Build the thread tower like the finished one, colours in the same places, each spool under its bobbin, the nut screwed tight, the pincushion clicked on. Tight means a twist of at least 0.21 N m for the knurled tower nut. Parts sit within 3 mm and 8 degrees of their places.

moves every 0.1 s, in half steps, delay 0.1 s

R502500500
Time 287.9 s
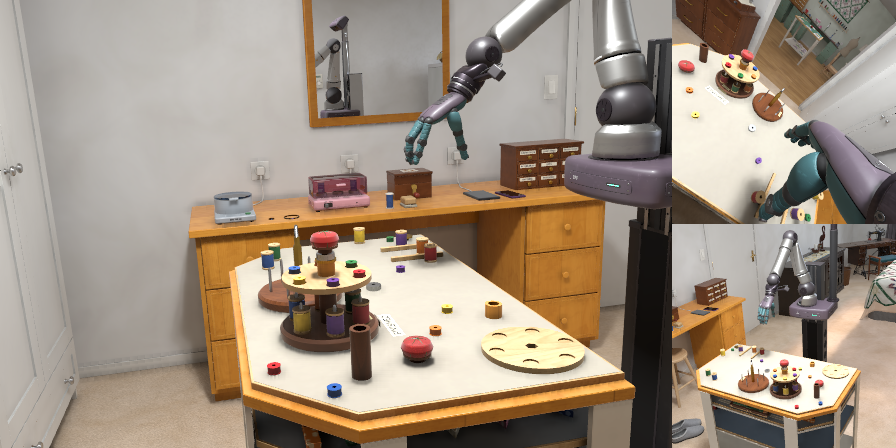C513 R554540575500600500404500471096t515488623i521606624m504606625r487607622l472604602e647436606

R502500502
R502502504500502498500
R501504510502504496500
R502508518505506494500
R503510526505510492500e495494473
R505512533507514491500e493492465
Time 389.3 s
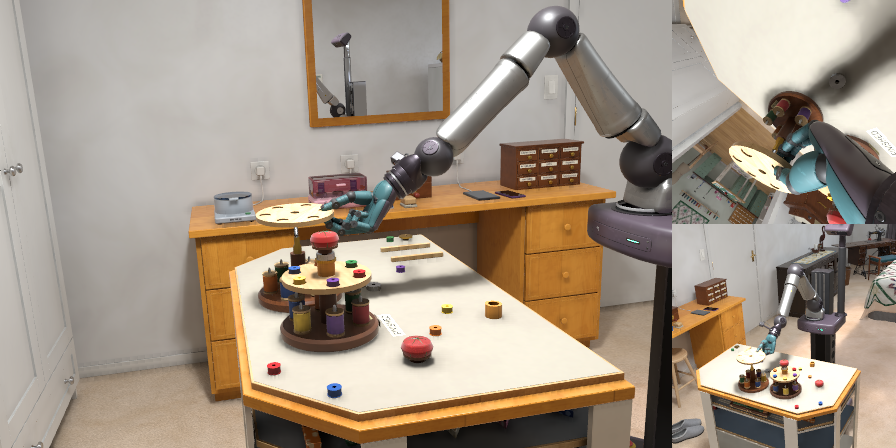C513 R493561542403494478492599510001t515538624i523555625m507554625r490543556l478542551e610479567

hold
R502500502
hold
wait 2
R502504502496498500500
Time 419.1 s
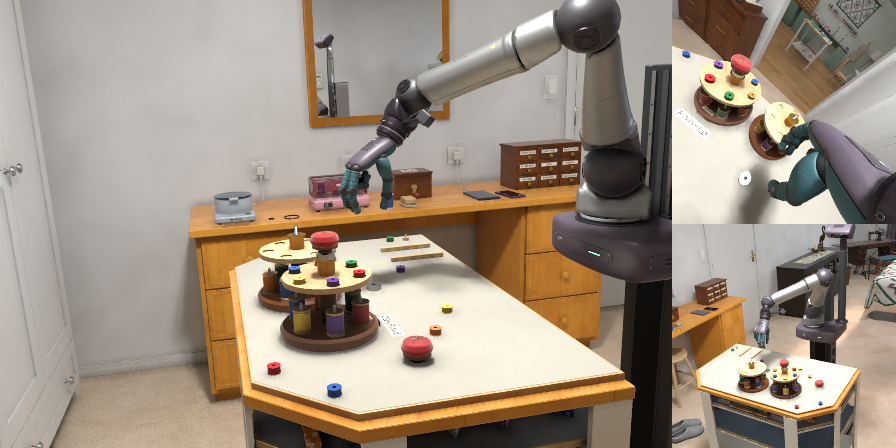C513 R514559549500600500406500466045t515517625i524577626m507577625r490540566l479539559e605479511

hold
hold
hold
hold
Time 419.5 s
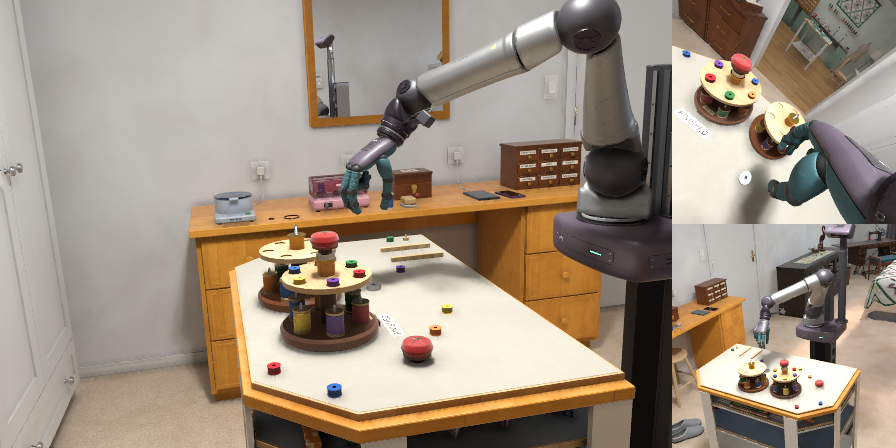C513 R514559549500600500406500466045t515517625i524577626m507577625r490540566l479539559e605480511

R502496502500494500500t500501500i500499500m500498500
R502500502500488500500
R504530500500478500500
R504566500500474500500t500501500
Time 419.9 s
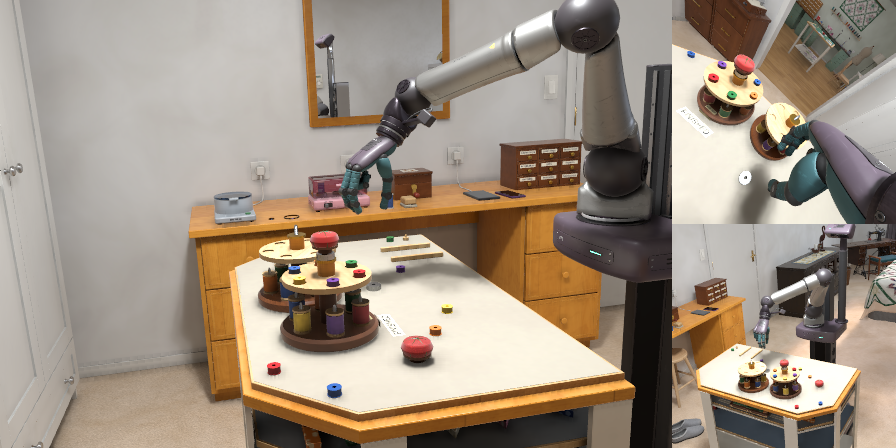C513 R514559549500600500407500462043t515517625i524576626m507575625r490540566l479539559e605479512

R504594500500474500500
R502604502498478500500
R504606502498484502500
R504604502498490502500
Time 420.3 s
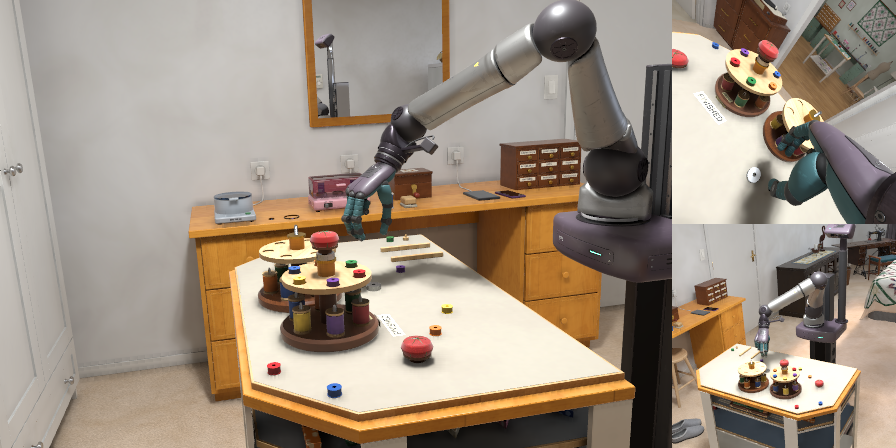C513 R514575549501600500414501449042t515518625i524576626m507575625r490540566l479539559e597482514

R504592502
R504576502500498500500e458540493
R502546502
hold
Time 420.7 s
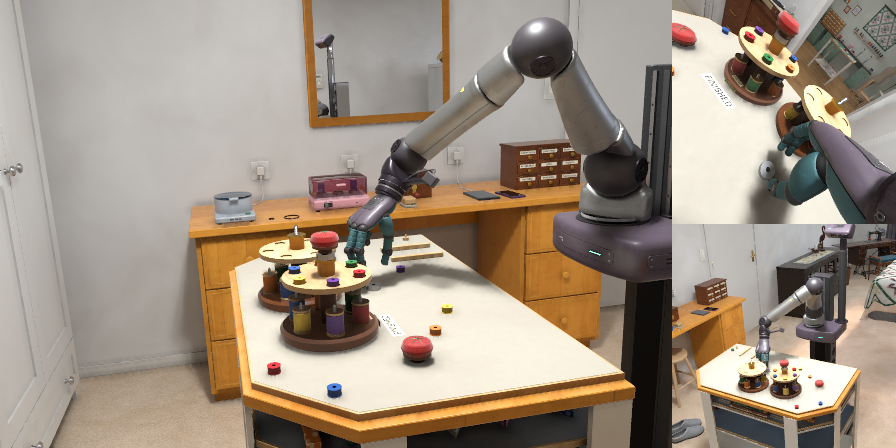C513 R515590549500600500416500446042t515518625i524576626m507575625r490540566l479539559e588489515

hold
hold
R502518500
R500534500
R500544500
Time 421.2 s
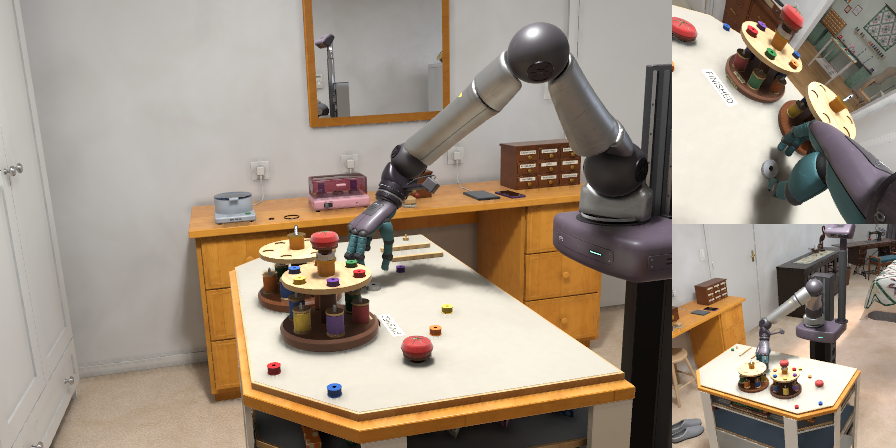C513 R515592549500600500416500446042t515518625i524576626m507575625r490540566l479539559e586491514

R500536502
R502526502
R502514502
hold
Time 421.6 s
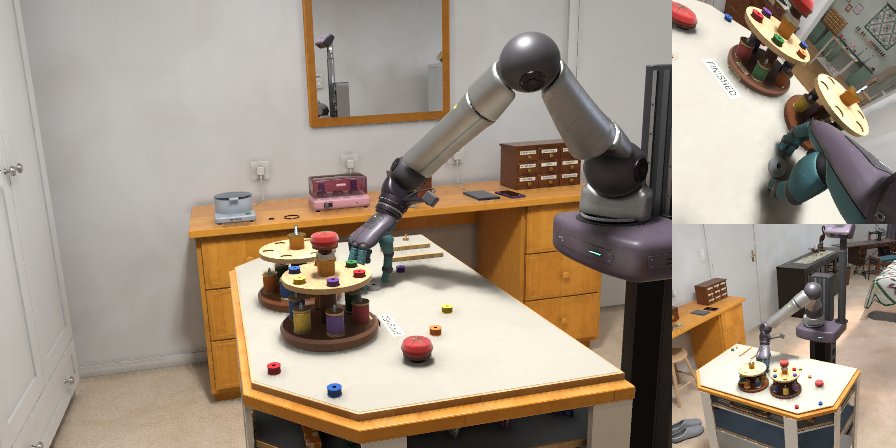C513 R514599549500600500416500446042t515518625i524576626m507575625r490540566l479539559e582494514

R502502502
hold
Rt500511500i500489500m500490500
Rt500505499i499497499m500498499
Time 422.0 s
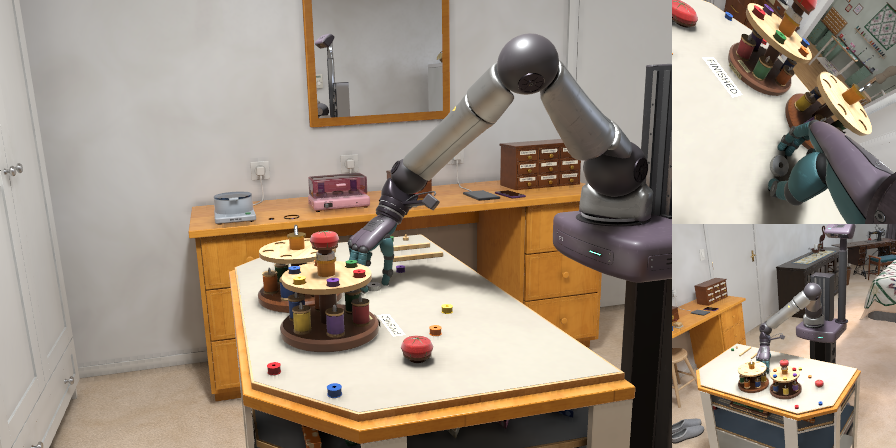C513 R514600548500600500416500446042t515518625i524576626m507575625r490540566l479539559e582495514

Rt500509498i499494499m500495499r500500498l500501498
Rt501512497i499494498m500494498r500500497l501500497
Rr500500497l501500497
Rr500500497l501500498
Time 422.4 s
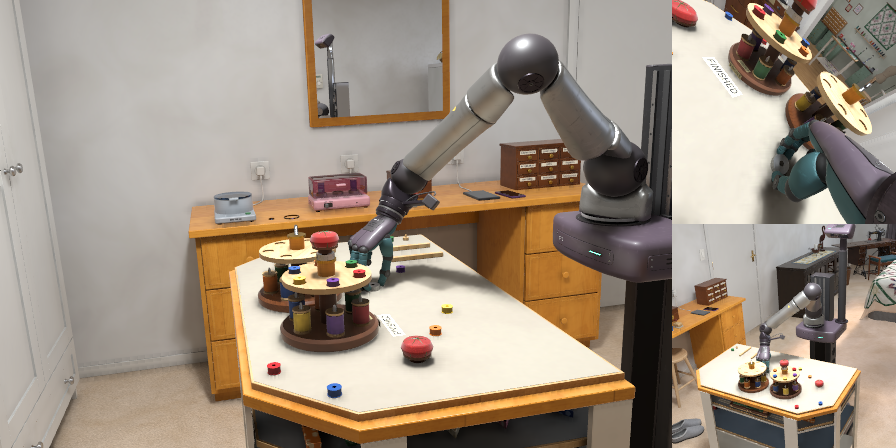C513 R514600549500600500416500446023t516529623i523567624m507568624r490540564l479539557e582495514

Rr500500497l500500498
Rr500500497l500500498
R502486500i500496500m499495499r500500497l500500498
R500462500500498500500r500501497l500501498
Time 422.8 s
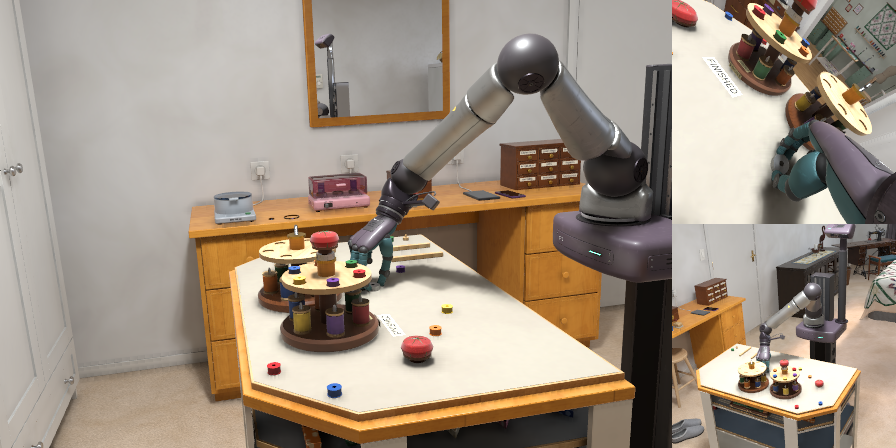C513 R514600548500600500416500446022t516530623i523567624m507568624r490540560l479539554e582495514

R494430500500496500500
R486404498500492500500t500508498i499496499r500501498l500501498
R474390496500484500500e530466509
R460388491500476500500
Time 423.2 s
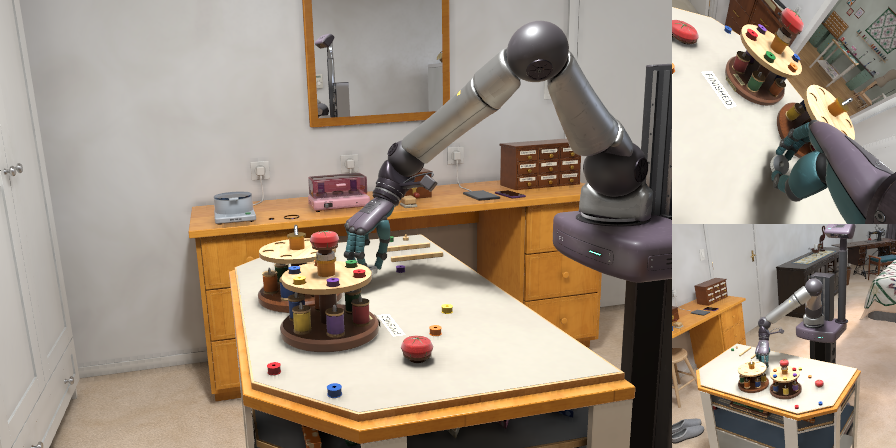C513 R513588548500600500418500443022t515529623i524566625m506567625r490541557l479541552e586490515

R446394487500468500500t500509498m500495498r499501499l500501499
R436406487500462500500
R430422485500458500500
R426436483500458500500r500502499
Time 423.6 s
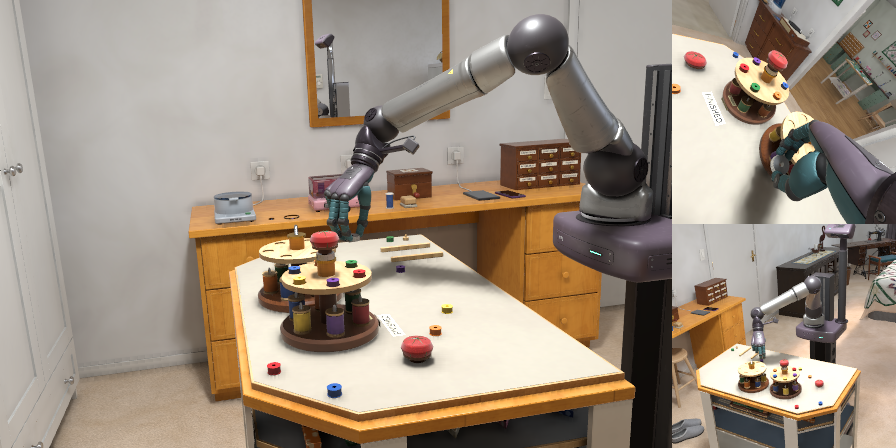C513 R503570546500600500430500429022t515529624i523566625m506567625r490541556l478542551e587487518

R424448483498456500500
R424456483498456500500
R424462483498456500500
R424468481500456500500
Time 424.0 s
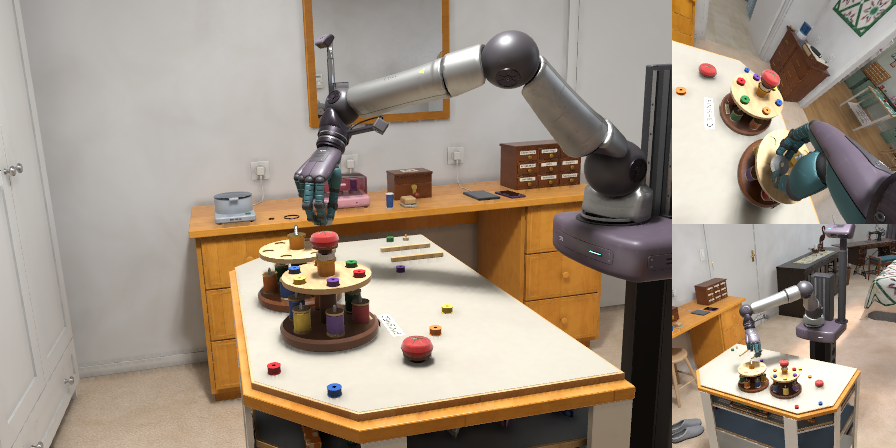C513 R490562542500600500451500413022t515529624i523566625m506567625r490543556l478542551e577493525

R432480483498460500500
R444498487498468502500
R462508491498478502500
hold
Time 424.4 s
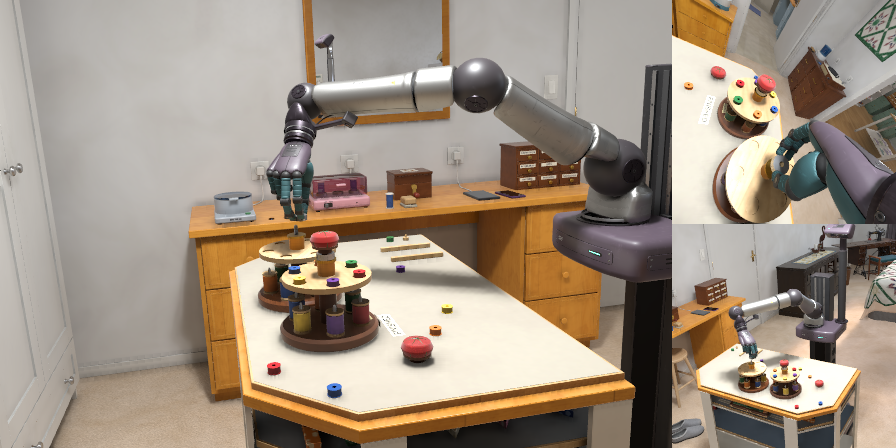C513 R479559540501600500472500404022t515529624i523566625m506567625r490543556l478542551e566503536

hold
hold
hold
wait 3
R502500500
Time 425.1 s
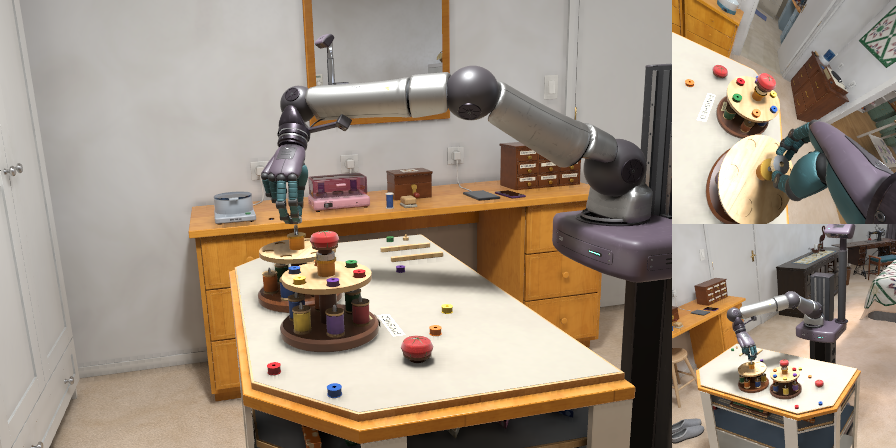C513 R477560539500600500475500403022t515529624i523566625m506567625r490543556l478542551e563506538

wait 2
R506498502500498500500
R508498502
R508500502
R506502502
R504504502
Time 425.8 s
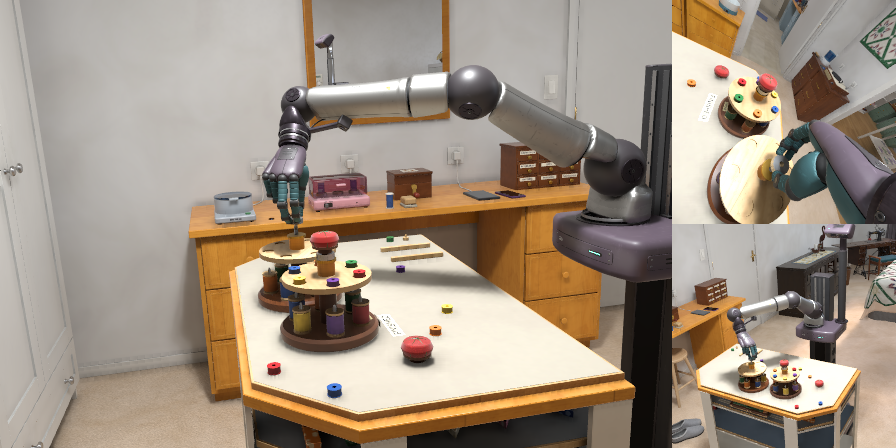C513 R478560539500600500475500403022t515529624i523566625m506567625r490543556l478542551e564506538

R502506502
R502508502
R502508502
hold
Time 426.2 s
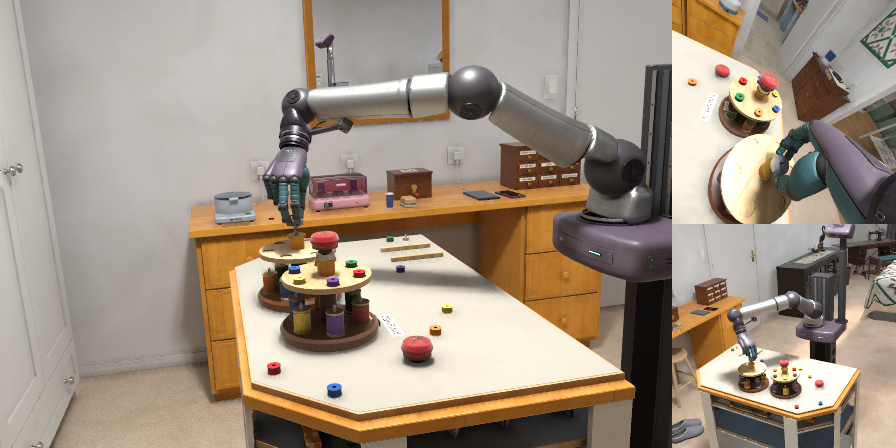C513 R478561539500600500475500403022t515529624i523566625m506567625r490543556l478542551e564506538

hold
hold
hold
R502504500
R502510500
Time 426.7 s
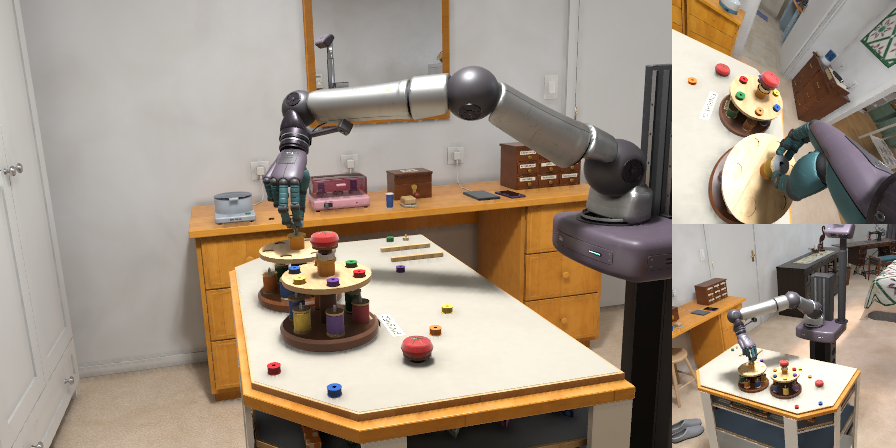C513 R478562539500600500475500403022t515529624i523566625m506567625r490543556l478542551e564506538

R502514500
R502512500
R504508500
R504504500500508500500
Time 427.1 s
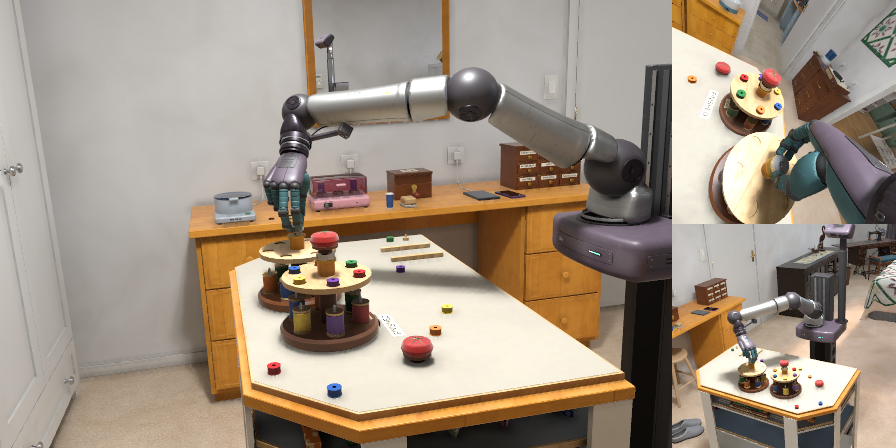C513 R478564539500600500475500403022t515529624i523566625m506567625r490543556l478542551e563507537

R502502500500540500500
R500500498500578500500
R500500498500606500500
R500500498502618502500
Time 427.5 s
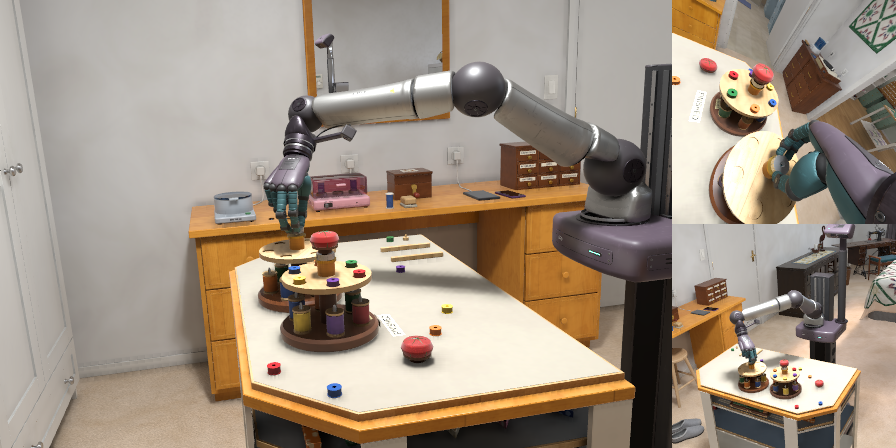C513 R478565539500600500457500410022t514529624i523565625m506567624r490543556l478542551e567503532

R500500500502620502500
R500498500502622502500
R498498500502622502500
R498498500502616502500
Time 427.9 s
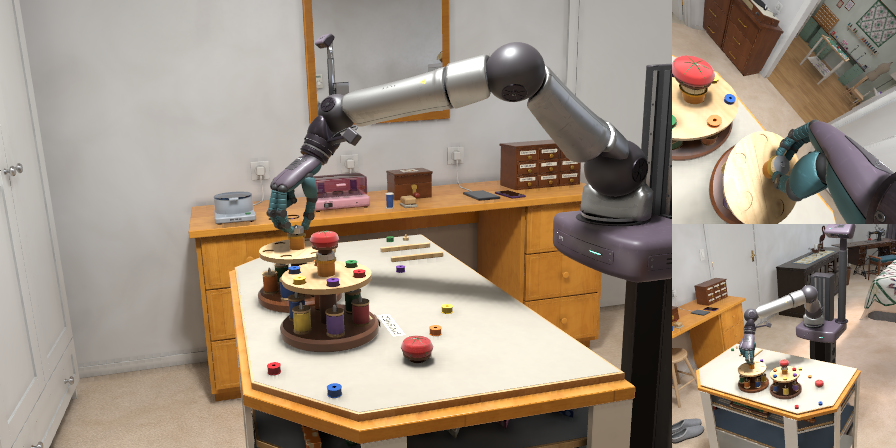C513 R478565539501600500409501458022t514529624i523565625m506567624r490543556l478542551e578498515

R498496500502582504500
hold
Rt503510498m501496500
hold
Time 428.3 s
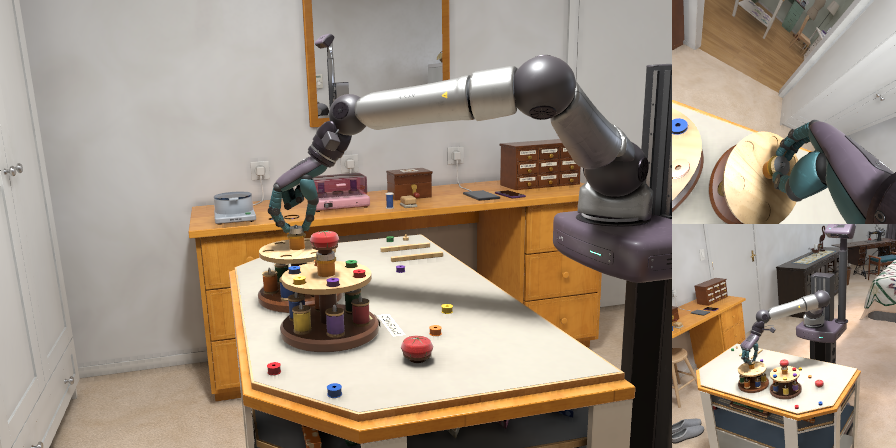C513 R477565538500600500400500509022t513529624i523565625m506567624r490543556l478542551e584505501

hold
R500498502
Rt501505499i500499500m500498499
Rt499500500i500499500m499500500
Rt500498500i500502500m500502500
Rt500496500i500505500m500504500
Rt501494500i500507500m500506500r500499502l500499501
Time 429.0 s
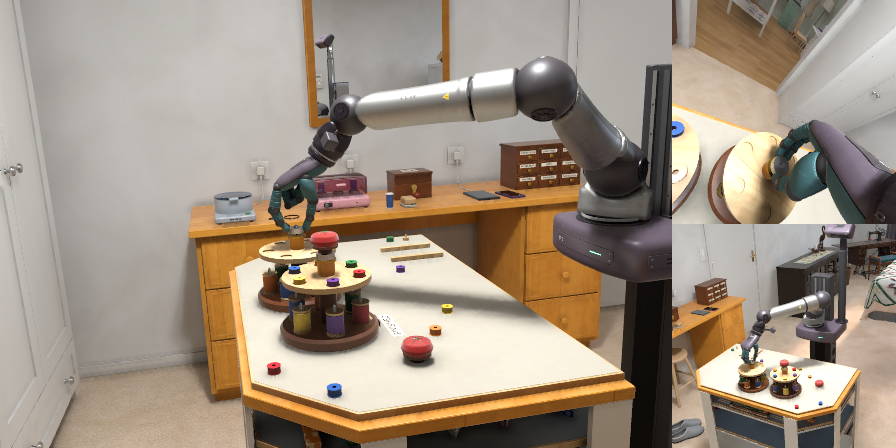C513 R477565538500600500401500511024t513527624i523565625m506568626r490543556l478542551e585505501

Rt501494500r500496503l501497503
Rt501496500i500503501r500499505l501498505
Ri500502501r500499504
R496500498500500502500r500501505l500500502
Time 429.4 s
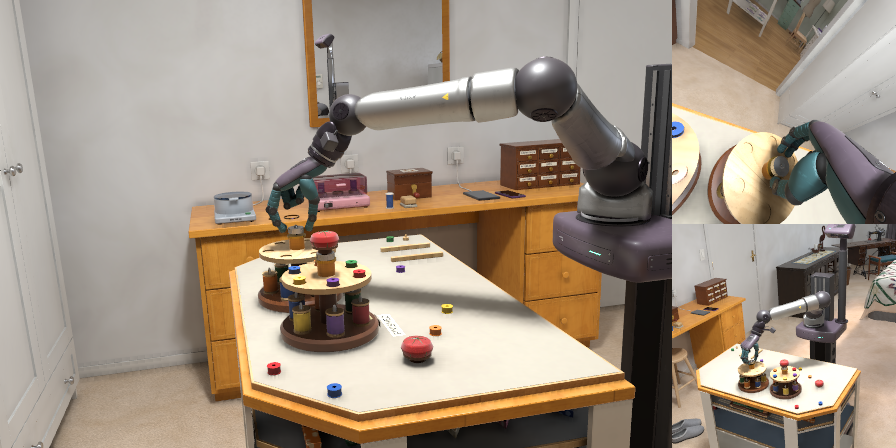C513 R477565538500600500401500511037t514521624i523572625m506573626r490540559l479539554e585505501

R484502488500500506500l500500502
R472502481500500508500r500500503
R468500481r500500502l501500502
R468500489
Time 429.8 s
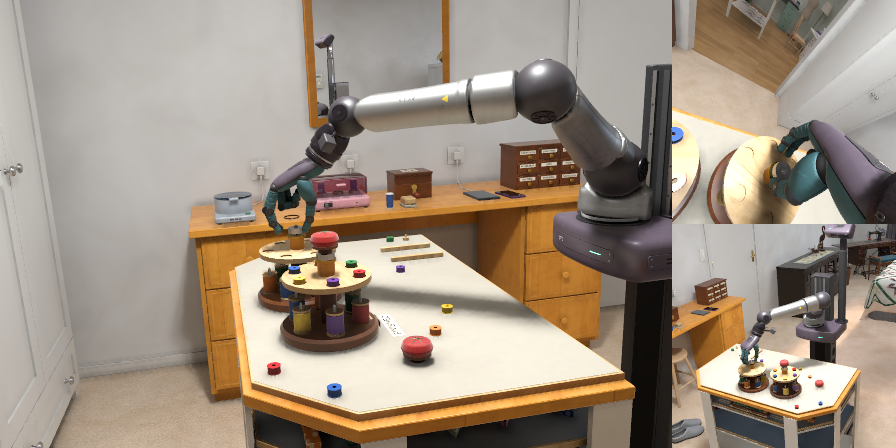C513 R475565536497600500401497511038t514520624i523573626m506573626r490541564l478539557e584506500

R468500501t500502500r500499501l500500502
R470500511r500499501
R474498524t499503500
R483498532t498502500
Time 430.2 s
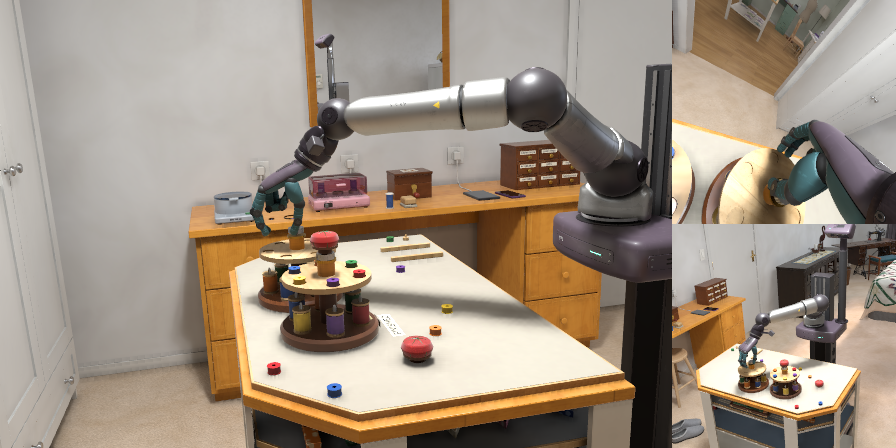C513 R469566535496600501401496511038t517520624i523573626m506573626r490540566l478539559e580510502

R493498538
R505498540t495501500
R517500538t493498500
R527500531t492495500
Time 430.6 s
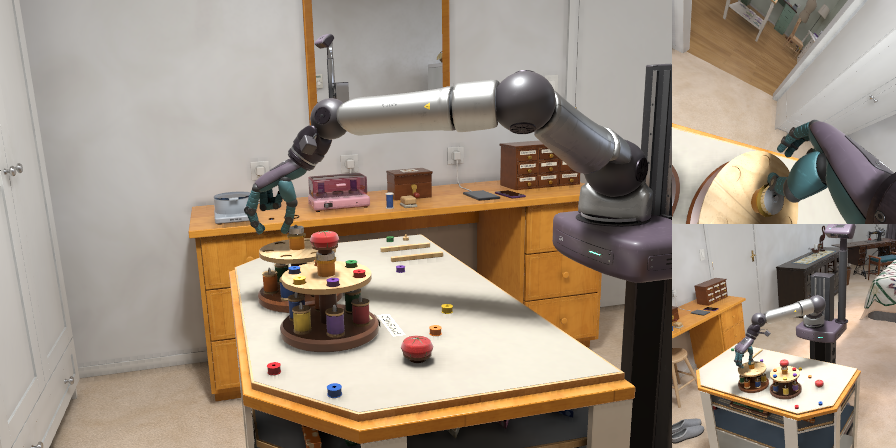C513 R466565539496600500401496511033t520526624i523573626m506573626r490540566l478539559e578510505

R536500519500500500500t492491501
R538502505t495489501
R538500493t498489501
R532500481t501490501
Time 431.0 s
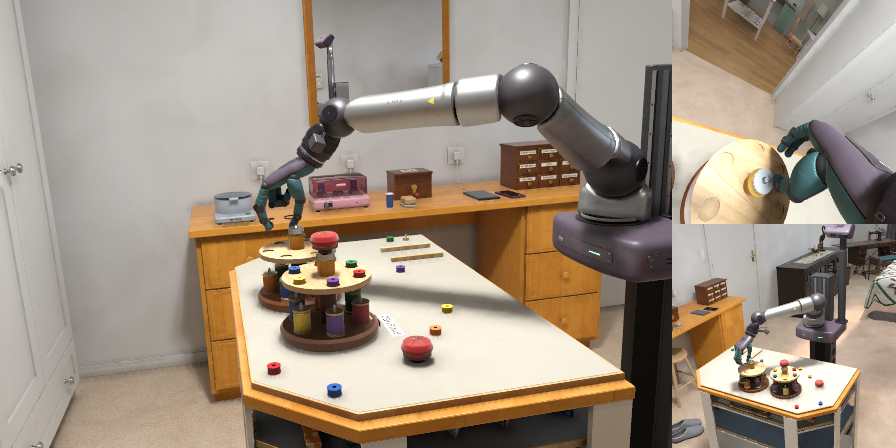C513 R471565544496600501401496511034t510525624i523573626m506573626r490540566l478539559e580507505

R522498472t503495501
R511500468t504498500
R499500470t504503500
R488500474t503505500
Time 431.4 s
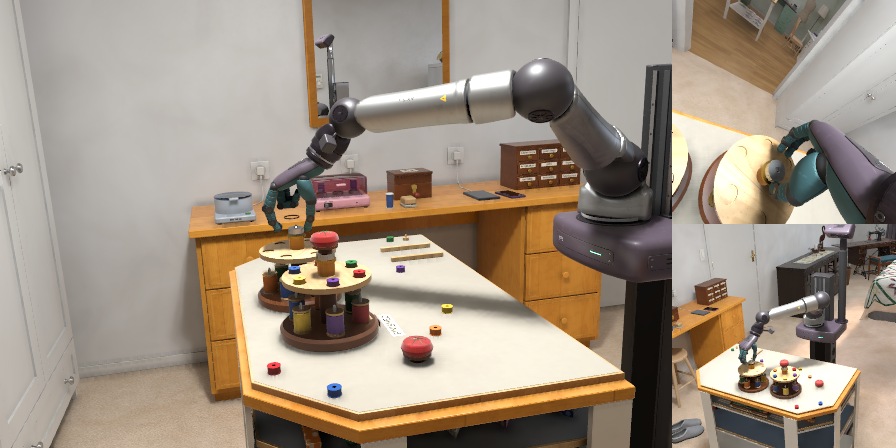C513 R475565539496600501401496511043t512515625i523573626m506573626r490540566l478539559e584506501

R478498480
R472498489
R468498501t500503500
R470500511t500503499
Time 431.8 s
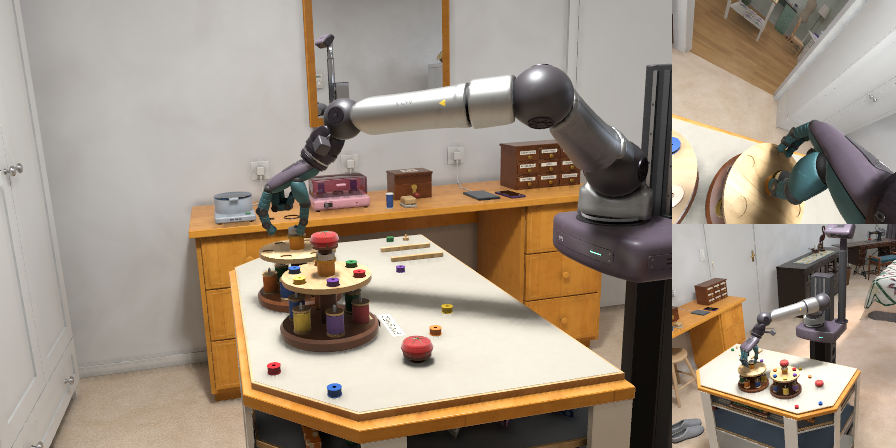C513 R472565535496600501401496511040t515519625i523573626m506573626r490540566l478539559e583508500

R474498524t499503499
R483498532t497503499
R493498538
R505498538t494500500
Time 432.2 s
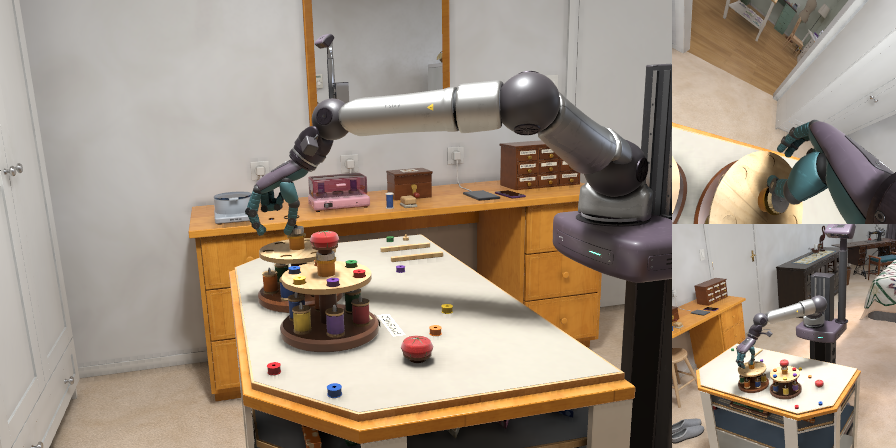C513 R467565537496600500401496511036t519522624i523573626m506573626r490540566l478539559e578510504

R517500536t493498500
R527500529t493495501
R536500519t494492501
R538500505t496490501
